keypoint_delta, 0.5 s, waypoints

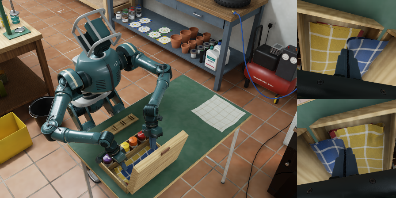R -124 1248 922, 35 93 -8, -61 29 74, 2. L 22 1247 1059, 5 93 -35, 69 -29 -66, 2. Base. Camera 1333, 0 65 76, 100 0 0

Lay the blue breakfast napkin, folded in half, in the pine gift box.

R477529524492506511485505518 L477529525485507514491501509 B500500500
